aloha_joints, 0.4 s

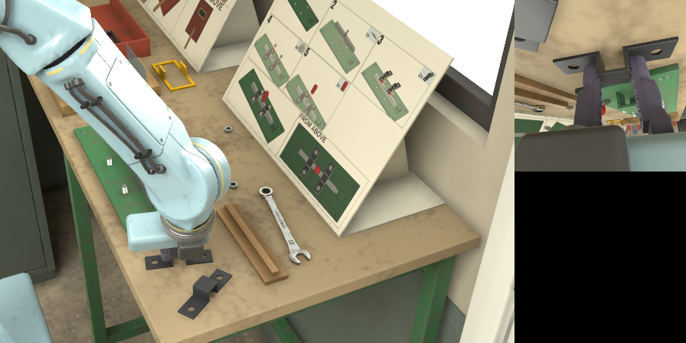R joints -3 9 -17 138 28 46 47, 379 5 939, 10 35 -93, -97 25 -1, 23. Torso joints 459. Camera 111 -741 1667, 36 72 -60, 90 -43 2
[-0.060, 0.150, -0.290, 2.415, 0.487, 0.801, 0.824, 0.32, 0.459]

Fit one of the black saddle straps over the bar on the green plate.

[-0.065, 0.137, -0.293, 2.411, 0.466, 0.814, 0.841, 0.00, 0.460]
